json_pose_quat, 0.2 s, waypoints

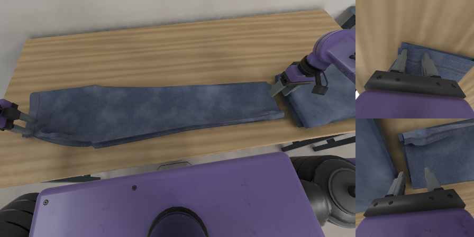R 377 -459 862, 0 10 -99, 0 99 10, 51. L 398 536 819, 1 -1 -100, 100 3 1, 40. Base. Head -9 66. Camera 108 -11 1347, 40 -6 -91, -15 -99 0
{"right": {"position": [0.377, -0.459, 0.862], "rotation": [0.001, -0.001, 0.999, 0.050], "gripper": 0.051}, "left": {"position": [0.398, 0.536, 0.819], "rotation": [0.004, 0.696, 0.718, 0.000], "gripper": 0.040}, "base": [0.000, 0.000, 0.000], "head": [-0.150, 1.150]}

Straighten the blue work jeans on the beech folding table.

{"right": {"position": [0.377, -0.457, 0.863], "rotation": [0.000, -0.001, 0.999, 0.049]}, "left": {"position": [0.398, 0.538, 0.816], "rotation": [0.002, 0.696, 0.718, 0.002]}}
